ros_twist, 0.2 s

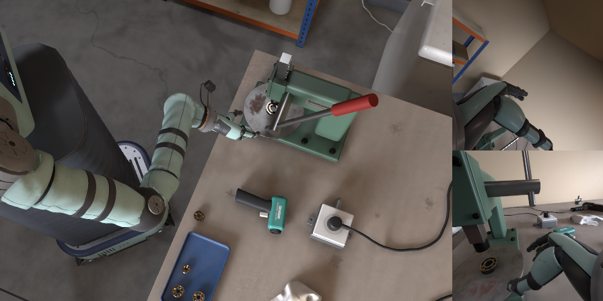R 523 -189 76, 72 19 -67, 26 -97 0, 42, tips 13 2 104, 13 77 105, 5 37 62. L 333 13 792, 30 -95 3, -95 -30 13, 81, tips 13 10 103, 18 -89 104, 3 -89 105. Camera 281 -597 1230, 13 30 -95, 92 -40 0

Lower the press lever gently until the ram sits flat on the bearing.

right_twist: {linear: {x: -0.049, y: -0.014, z: 0.017}, angular: {x: 0.00, y: 0.00, z: 0.00}}
right_gripper: {position: 0.042}
right_thumb: {thumb_x: 0.000, thumb_y: 0.000, thumb_z: 0.000}
right_index: {index_x: 0.000, index_y: 0.000, index_z: 0.000}
right_middle: {middle_x: 0.000, middle_y: 0.000, middle_z: 0.000}
left_twist: {linear: {x: 0.002, y: 0.002, z: 0.000}, angular: {x: 0.00, y: 0.00, z: 0.00}}
left_gripper: {position: 0.081}
left_thumb: {thumb_x: 0.000, thumb_y: 0.000, thumb_z: 0.000}
left_index: {index_x: 0.000, index_y: 0.000, index_z: 0.000}
left_middle: {middle_x: 0.000, middle_y: 0.000, middle_z: 0.000}
